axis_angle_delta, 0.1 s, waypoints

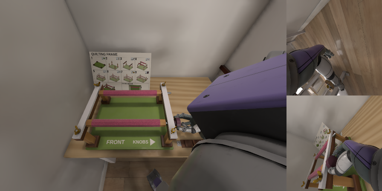R 179 -290 914, 65 76 -1, 73 -63 -26, 38, tips 16 19 124, 23 73 126, 6 71 125, -10 43 56. L -195 246 483, -65 -65 -40, 31 -70 64, 96, tips 15 12 123, 21 -106 124, 4 -106 125, -13 -107 122. Base. Head -40 50. Camera 139 -50 1326, 49 -42 -76, -64 -76 0

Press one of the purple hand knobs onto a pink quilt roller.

right position: -0.5 -0.6 0.0; rotation: 0.94 -0.10 0.34 0.1; gripper: 2.4; thumb: 0.4 4.2 -1.5; index: -0.2 -2.3 -0.6; middle: 0.0 -2.1 -0.8; ring: 0.0 0.0 0.0
left position: -0.1 0.0 0.1; rotation: -0.12 -0.12 -0.99 0.1
base: 0.0 0.0 0.0
head: 0.9 -0.1
